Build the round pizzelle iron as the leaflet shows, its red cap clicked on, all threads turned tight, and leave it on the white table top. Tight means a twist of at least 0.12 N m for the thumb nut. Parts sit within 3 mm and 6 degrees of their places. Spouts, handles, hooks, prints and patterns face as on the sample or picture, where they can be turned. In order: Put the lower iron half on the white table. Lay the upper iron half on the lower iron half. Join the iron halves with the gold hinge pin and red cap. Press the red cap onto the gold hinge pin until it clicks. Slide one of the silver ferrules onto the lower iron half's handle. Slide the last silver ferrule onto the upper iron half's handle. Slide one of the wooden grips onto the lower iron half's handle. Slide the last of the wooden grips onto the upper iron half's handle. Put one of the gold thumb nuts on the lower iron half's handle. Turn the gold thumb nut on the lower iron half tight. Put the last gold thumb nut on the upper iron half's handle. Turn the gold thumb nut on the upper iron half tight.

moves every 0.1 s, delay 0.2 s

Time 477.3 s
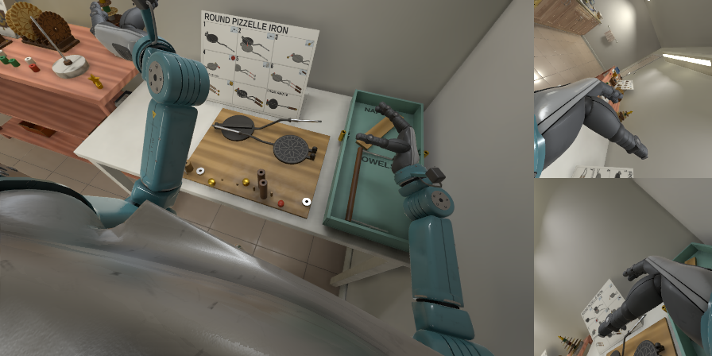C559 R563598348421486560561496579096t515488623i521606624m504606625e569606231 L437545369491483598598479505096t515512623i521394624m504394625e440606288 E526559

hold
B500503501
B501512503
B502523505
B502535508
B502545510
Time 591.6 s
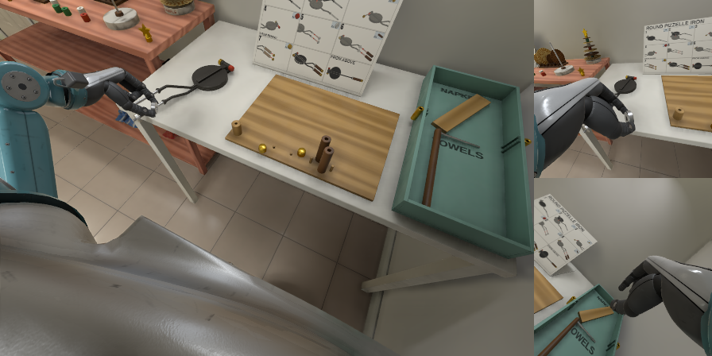C559 R614556330511587549520450584012t515528624i515567626m506544574e604581240 L429591354557581512514504401011t514472624i515438626m507455563e404597267 E526559

L448516511494474490500
L448517511494474490500
L450519512494474489500
L456521513494476490500t501485496
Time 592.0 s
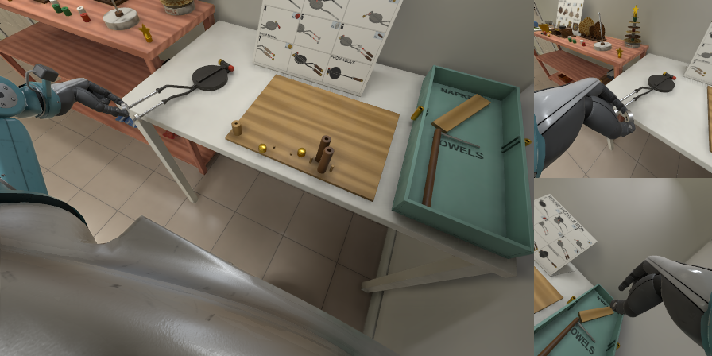C559 R614556330511587549520450584012t515528624i515567626m506544574e604581240 L407597359562574526548489413011t514472624i515438626m507455563e405598266 E526559

L476525516496484494500
L497526517498492498500
L508520514
L508510510t501488497i502513496
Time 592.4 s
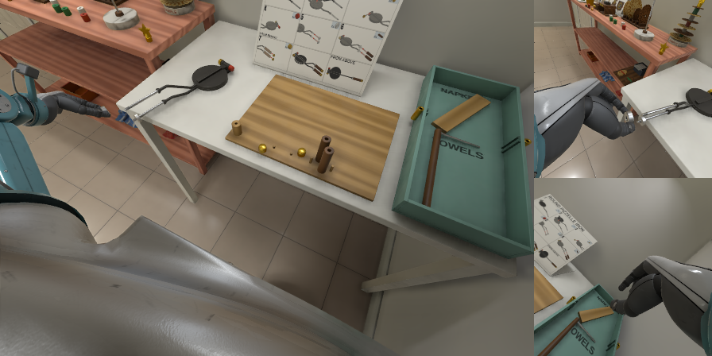C559 R614556330511587549520450584012t515528624i515567626m506544574e604581240 L390605365562568540570475434011t513472624i515438626m507455563e406598270 E526559

L504503505t501492498i502509497
L502501502t500494499i501507498
Lt501493498m500500501
hold
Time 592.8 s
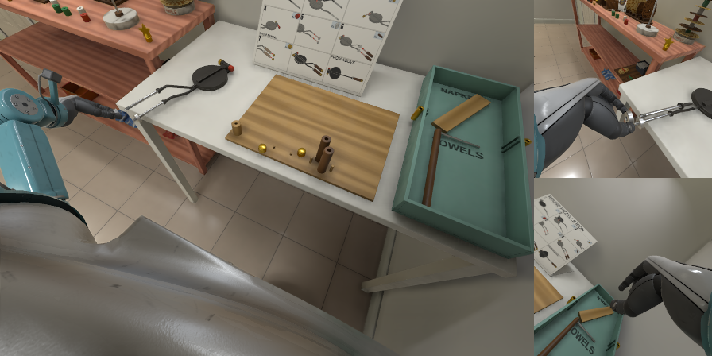C559 R614556330511587549520450584012t515528624i515567626m506544574e604581240 L392611369561568541572474436011t513472624i515437626m507455563e409600272 E526559

hold
L502500501501498499500
L504500502
L506501503502498499500
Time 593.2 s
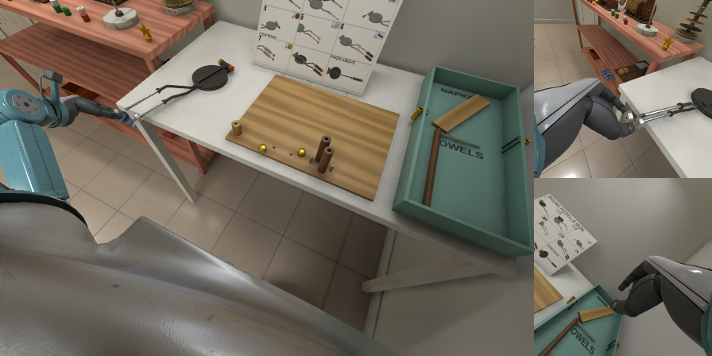C559 R614556330511587549520450584012t515528624i515567626m506544574e604581240 L392611370561568541572474436012t513473624i515437626m507455564e409600272 E526559

L506501504502498499500
L505501504501498499500
L504500504
L504500504
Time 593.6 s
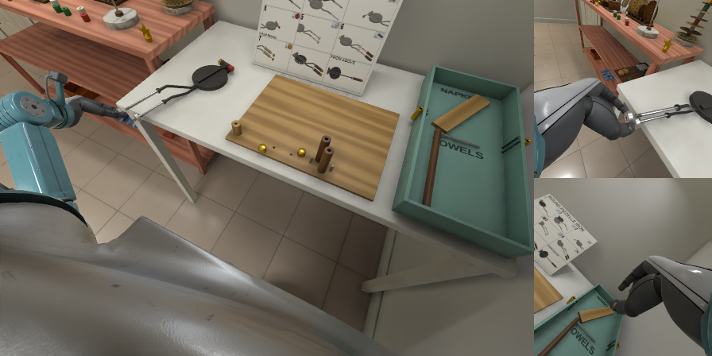C559 R614556330511587549520450584012t515528624i515567626m506544574e604581240 L394611371561566544574474437012t513473624i515437626m507455564e411601272 E526559

L504500504
L504500505
L506500506
L507500508
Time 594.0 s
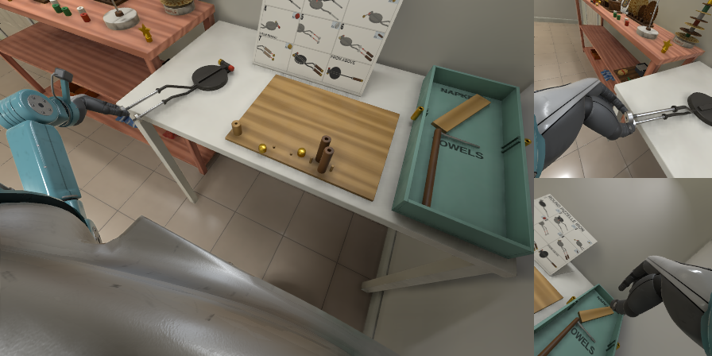C559 R614556330511587549520450584012t515528624i515567626m506544574e604581240 L396611373560566545574474438012t513473624i515437626m507455564e412601273 E526559

L507500508
L505500505
hold
hold
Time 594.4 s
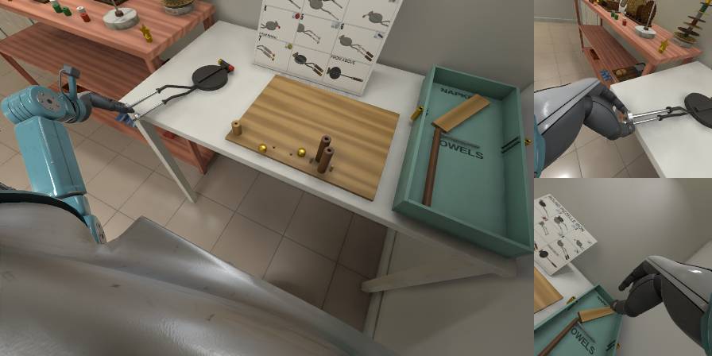C559 R614556330511587549520450584012t515528624i515567626m506544574e604581240 L399611376561566545574474438012t513473624i515437626m507455564e413601275 E526559

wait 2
Lt501497499i501504499
Lt500501500i500501500
Li500499500
Lt500501500i500498500
Lt500502500i500498500
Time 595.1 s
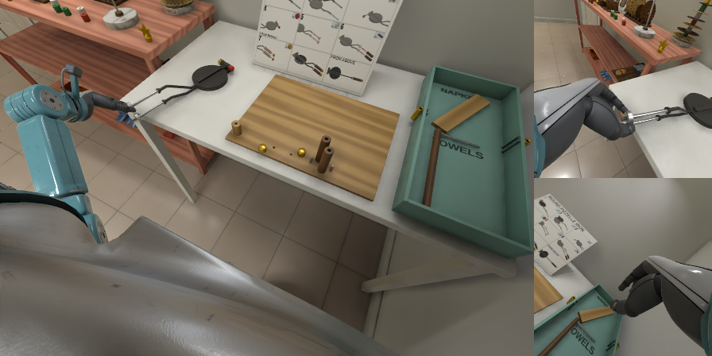C559 R614556330511587549520450584012t515528624i515567626m506544574e604581240 L399611376560566545574474438013t513474624i515436626m507455564e414601276 E526559

Lt500503500i500497500
Lt501506500i500492500m500502503
Lt502504500m499500506
Lm499500506
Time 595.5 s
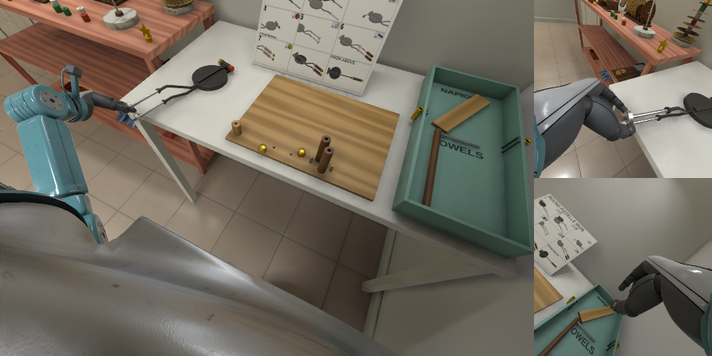C559 R614556330511587549520450584012t515528624i515567626m506544574e604581240 L399611376560566545574474438016t513476624i515434626m507455564e414601276 E526559

Lm500500506
L497499498m500500502
L493498494m500500502
L489497489m500500502
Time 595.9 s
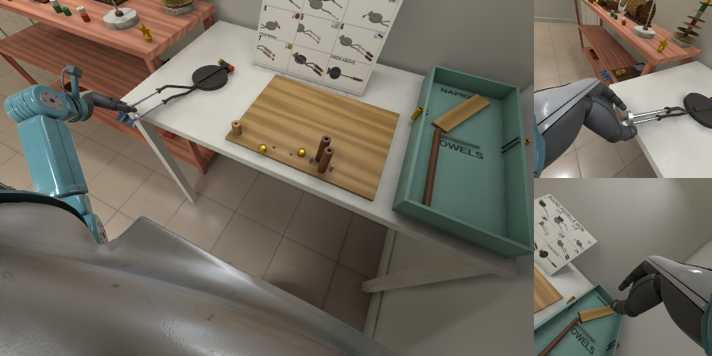C559 R614556330511587549520450584012t515528624i515567626m506544574e604581240 L399611376560566545574474438023t514480624i515427626m506456571e414601276 E526559

L487496486
L489497488
L494498494m500500501
hold
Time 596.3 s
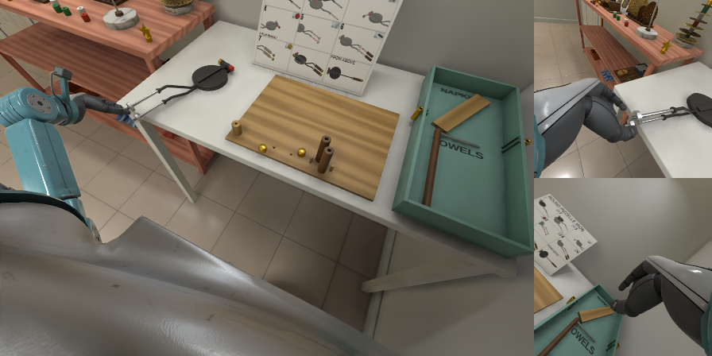C559 R614556330511587549520450584012t515528624i515567626m506544574e604581240 L395610372560566545574474438023t515480624i515427626m506456573e412601273 E526559

hold
hold
L502496493501504501500t501505501i500495500
L507491484501509502500t501510501i500490500
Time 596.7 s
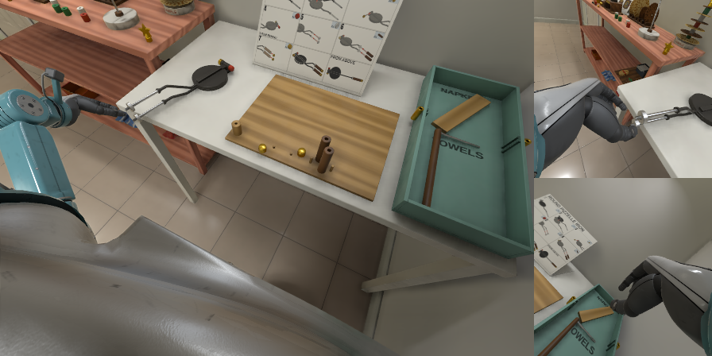C559 R614556330511587549520450584012t515528624i515567626m506544574e604581240 L394610370560566545574474438023t515480624i515427626m506456574e411601272 E526559

L520485478502516504500t500509500e496500486
L533481476503523505500
L540478475504526506500
L542478475504527506500
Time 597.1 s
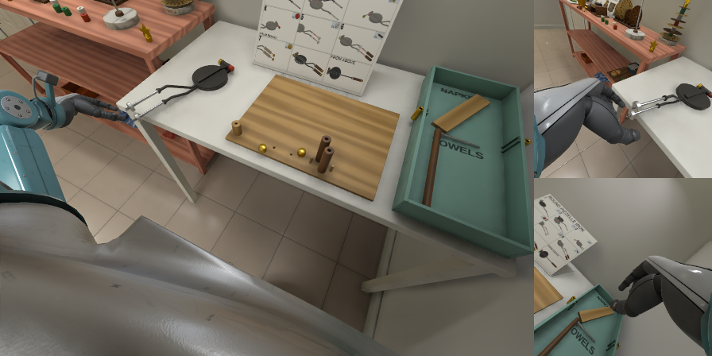C559 R614556330511587549520450584012t515528624i515567626m506544574e604581240 L400605363564567536564479426037t515489625i515418626m506456574e410601268 E526559

L543479475504528507500
L544481476505528507500
L546482478506528507500
L547485480507528507500
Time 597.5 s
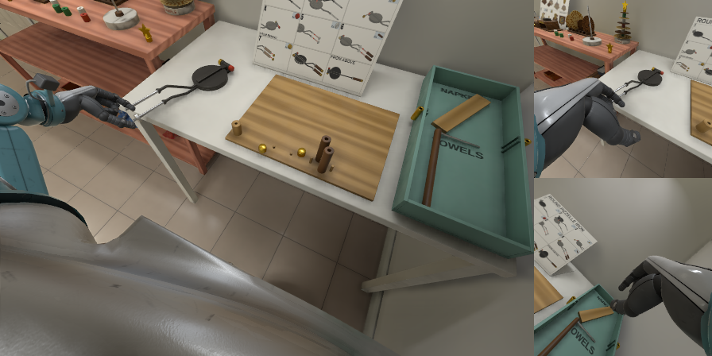C559 R614556330511587549520450584012t515528624i515567626m506544574e604581240 L420596351567574512527491404038t515490624i515417626m506456574e406599263 E526559

L548488483508529507500
L548490484509529507500e500499511
L548492486510528506500
L547494487511527506500
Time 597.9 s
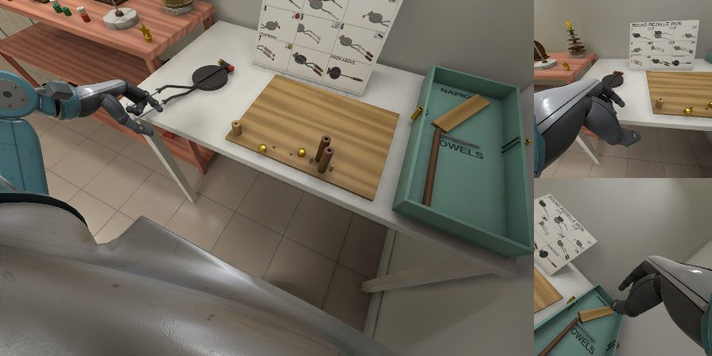C559 R614556330511587549520450584012t515528624i515567626m506544574e604581240 L440590342559581495487503401038t515490624i515417626m506456574e404598265 E526559

L547495489511527506500
L547497490512527506500
L548498491512527506500
L548499492513526506500
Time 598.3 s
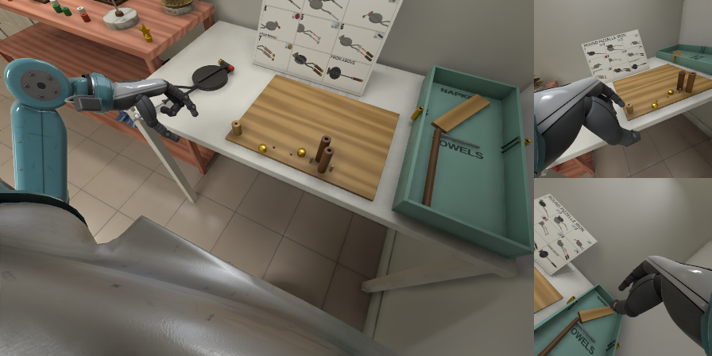C559 R614556330511587549520450584012t515528624i515567626m506544574e604581240 L457589338548587488453514413038t515490624i515417626m506456574e404597270 E526559

L547500493513526506500e510496531
L547500494513526506500e514496535
L548500496513526506500e518495538
L548501497514526505500
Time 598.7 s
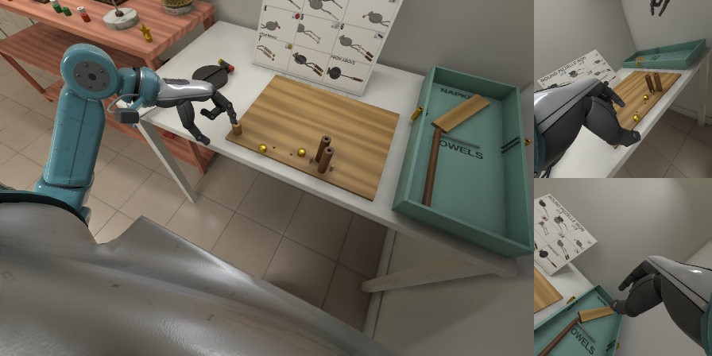C559 R614556330511587549520450584012t515528624i515567626m506544574e604581240 L477589334534593488422521441038t515490624i515417626m506456574e406595281 E526559

L548501499514526505500
L549501500514525505500
L549502502514525505500
L549503504515526504500e543493529
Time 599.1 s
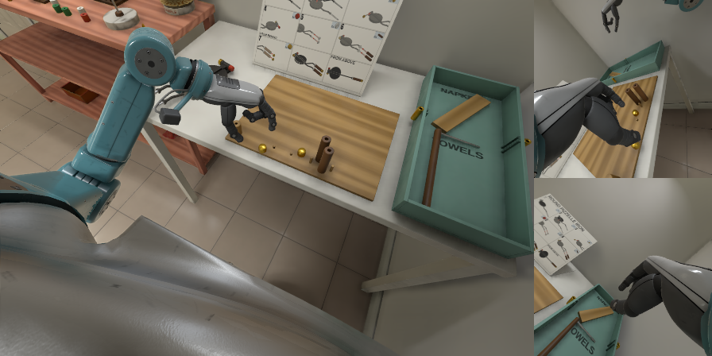C559 R614556330512587549520450584012t515528624i515567626m506544574e604581240 L496590333523597496405521479038t515490624i515417626m506456574e415592298 E526559

L549503506515526504500e546492526
L549503506515525504500
L548503507516525504500
L546503506515524504500
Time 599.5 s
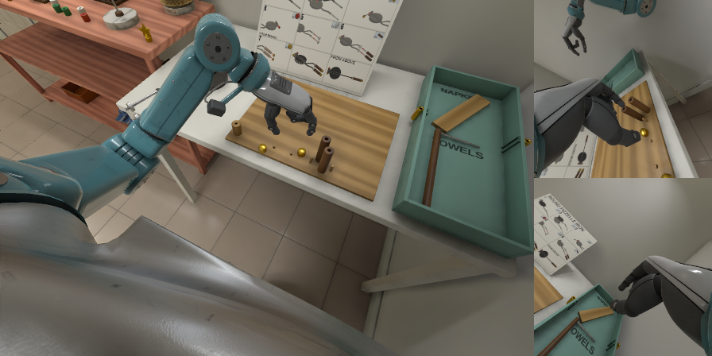C559 R614556330512587549520450584012t515528624i515567626m506544574e604581240 L517591336516598510403514520038t515490624i515417626m506456574e432589311 E526559

L537503505512520503500
L527502504509514502500
L514501502505507501500
L504500501502502500500
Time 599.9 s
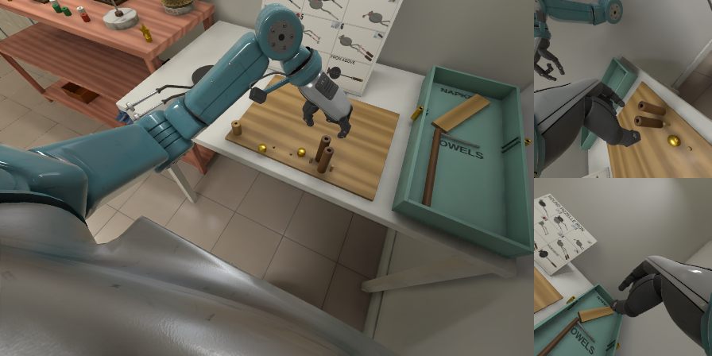C559 R614556330511587549520450584012t515528624i515567626m506544574e603581240 L534592339516596524415502552038t515490624i515417626m506456574e450582319 E526559

L500500500
L500500500500500499500
L500500500
hold
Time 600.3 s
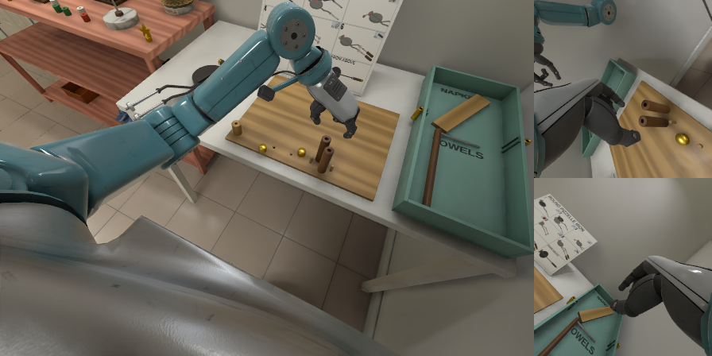C559 R614556330511587549520450584012t515528624i515567626m506544574e604581240 L537592339517595526417500555038t515490624i515417626m506456574e453580320 E526559

hold
hold
L499514501504500497500t500496500i499502499
L498527501508500495500t500493500i499504499
L498527501508500495500i500505500
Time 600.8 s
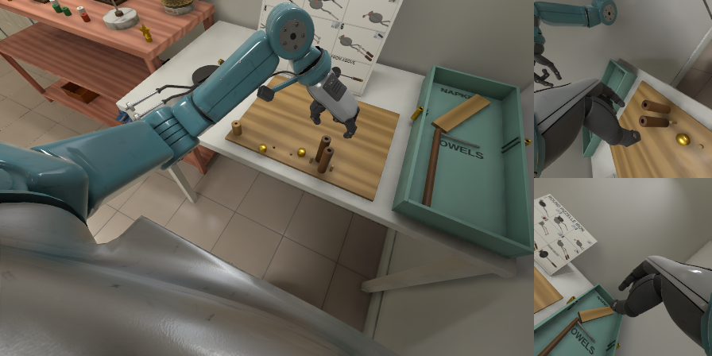C559 R614556330511587549520450584012t515528624i515567626m506544574e604581240 L537593339518595527417500555038t515490624i515417626m506456574e453580320 E526559

L499519500505500497500t500496500i500505500
L500514500t500497500i500505500
L500511500t500497500i500504500
L500506500t500499500i500501500
